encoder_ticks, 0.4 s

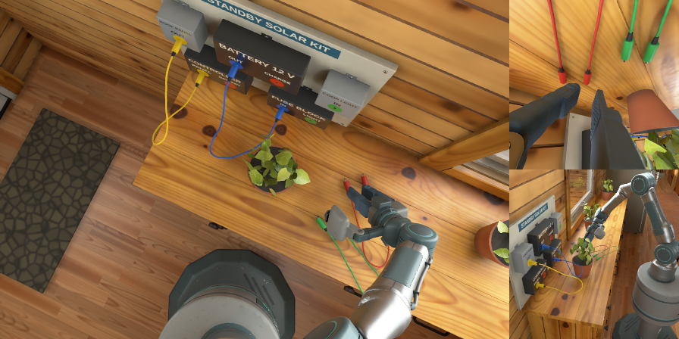R joints -7 29 111 52 51 -99, 526 211 74, -3 61 -79, -93 28 25, 24. Torso joints 35. Base. Camera 254 255 1154, 7 13 -99, 87 -49 0
1969,2376,3308,2634,2624,918,24,35,0,0,2048

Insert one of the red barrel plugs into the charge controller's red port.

1967,2394,3305,2645,2617,901,24,35,0,0,2048
